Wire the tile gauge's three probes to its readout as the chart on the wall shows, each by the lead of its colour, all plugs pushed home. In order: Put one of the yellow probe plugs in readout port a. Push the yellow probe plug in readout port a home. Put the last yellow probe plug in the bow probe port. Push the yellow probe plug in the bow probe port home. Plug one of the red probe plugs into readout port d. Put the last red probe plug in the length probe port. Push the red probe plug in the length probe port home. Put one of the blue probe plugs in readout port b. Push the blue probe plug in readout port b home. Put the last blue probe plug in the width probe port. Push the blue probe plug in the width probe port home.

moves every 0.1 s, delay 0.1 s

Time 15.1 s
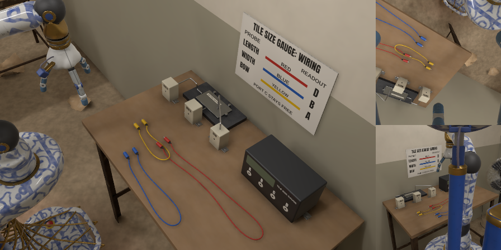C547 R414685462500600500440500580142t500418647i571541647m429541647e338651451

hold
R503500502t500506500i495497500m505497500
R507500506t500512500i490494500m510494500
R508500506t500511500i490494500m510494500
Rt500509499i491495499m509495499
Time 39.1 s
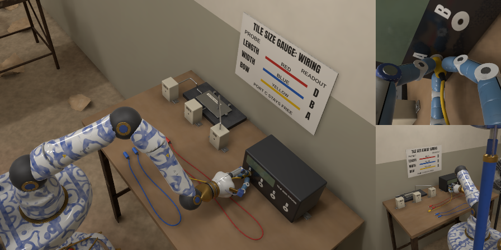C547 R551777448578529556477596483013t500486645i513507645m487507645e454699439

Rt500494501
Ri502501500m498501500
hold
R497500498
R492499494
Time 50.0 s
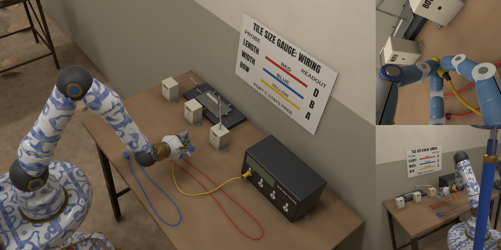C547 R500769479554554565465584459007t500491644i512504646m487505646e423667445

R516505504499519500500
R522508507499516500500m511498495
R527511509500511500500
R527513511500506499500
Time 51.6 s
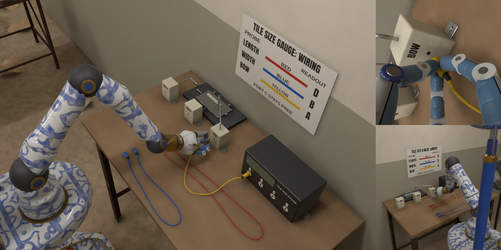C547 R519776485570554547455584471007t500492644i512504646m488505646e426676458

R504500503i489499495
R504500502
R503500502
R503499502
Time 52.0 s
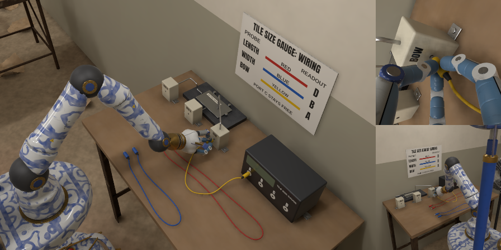C547 R520776487570554546455584471007t500492644i512504646m488505646e427677458

hold
Ri490498496
hold
hold
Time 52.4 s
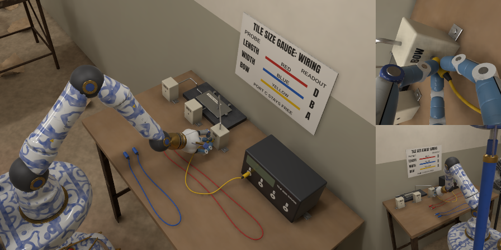C547 R521776487570554546455584471007t500492644i512505646m488505646e427677458

R502499502t500503498i486496493m514495493
R503499502i485496492m514495492
R503499503
R504499503
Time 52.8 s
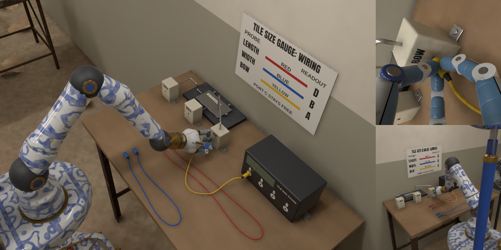C547 R521775487570554546455584471006t500493643i512504646m488505645e427677458

R504499503500500500500i486496493
R505500503m514495493
R504500503
Ri486497493
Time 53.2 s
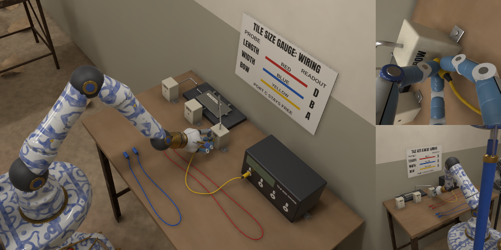C547 R522775487570555546454584471006t500493643i512504645m488506645e427677458

hold
R502500502
hold
Rt500501500i485497493
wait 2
R502500502500500500500i492498497m507497497
Rt500500499i499500500m501500500
Rt500499500i501500500m499500500
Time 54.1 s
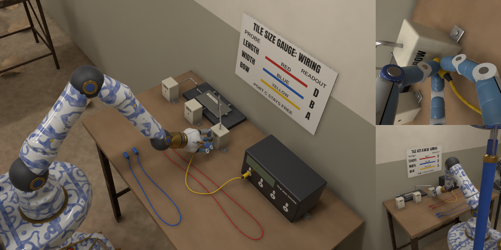C547 R521775487570555546454584471006t500493643i512505646m488506645e427677458

R501500502t500498500i501501500m499501500
Rt500497500i501501499m498501499
Rt500496500i502502499
Ri503502499m498502500
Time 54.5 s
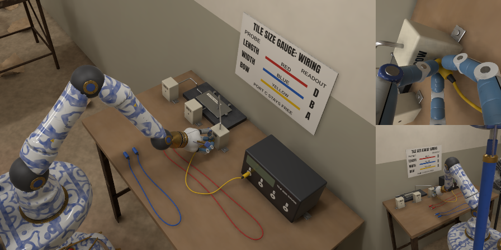C547 R522775488570555546454584471011t500491643i514506646m486507645e427677459

Ri502501500m499501500
R499500499t500495502i501502501m499501501
R498500498t500494502m499501501
R497501498503499497500t500494502i500502501m498502501
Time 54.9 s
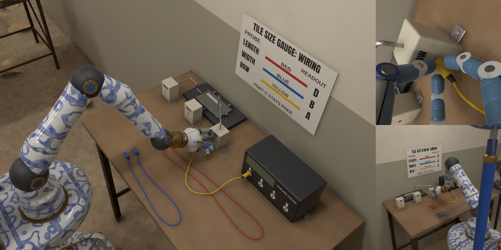C547 R522775488570554546454584471016t500487644i517507645m485508645e427677459

R497504498507498491500t500496502
R498507498509498485500m499501501
R499508498510498483500
R499506498508498486500t500499500
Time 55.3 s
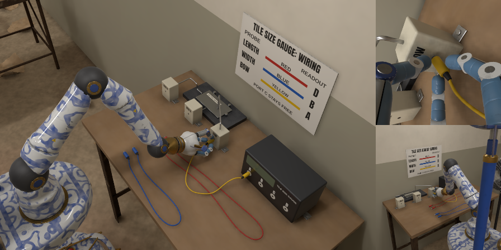C547 R521777487574543552464590476023t500481646i517509646m483510646e430682462

R500504498505499493500i501501500
R500501499
hold
hold
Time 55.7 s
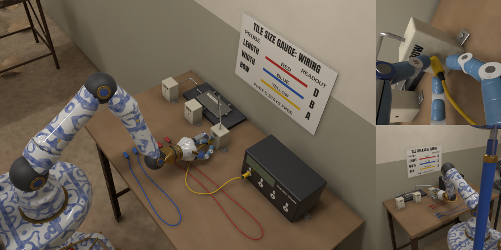C547 R521778487578529556476596483024t500480646i517510646m483510647e434688464

R500500501t500505500i496498500m504497500
R499500502
Rt500505500i496498500m505497500
Rt500505500i496498500m505498500
Rt500505500i496497500m505498500
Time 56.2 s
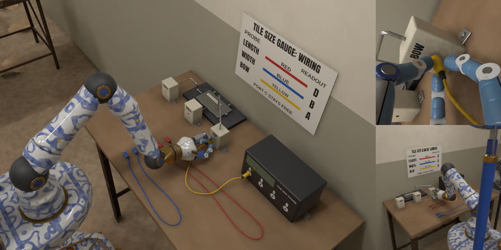C547 R520778487578529556476596483016t500485646i514508647m486507647e434689465

Rt500501499i499499499m502499499
Rt500507496i490494494m510494494
Rt500514492i481489488m518489488
Rt500518490i477486484m522487484
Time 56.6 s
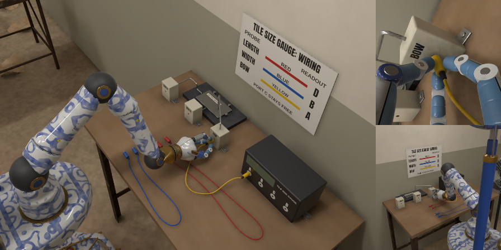C547 R520778487578529556476596483011t500487646i513508646m489506647e434689465

Rt500513493i484491490m516492490
Rm515493490
R501499500
R503498501
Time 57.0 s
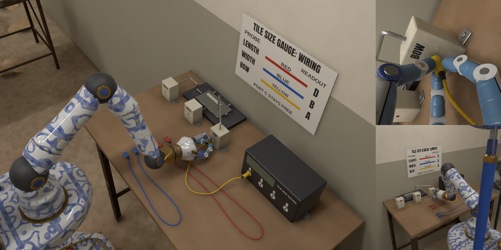C547 R520778488578529556476596483009t500488646i512507646m490505646e434689465

R504498502
R505499504i483489490m516491490
R506499505t500514492i481488487m518490488
R507500506t500515492i479486486m520489487
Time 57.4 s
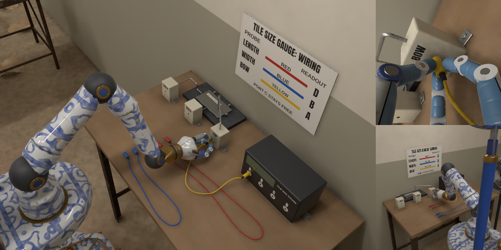C547 R521777488578529556476596483009t500489645i512508646m490506645e433688465

R508500506t500516491i478485484m521488485
R508500506500500500500
Rm521488486
Ri479486485
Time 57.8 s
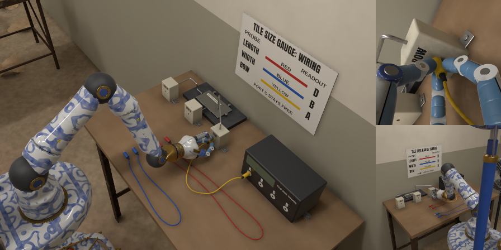C547 R522777489578529556476596483008t500489645i511508645m490506645e434689465

R503500502
R500500500
R500500500
hold
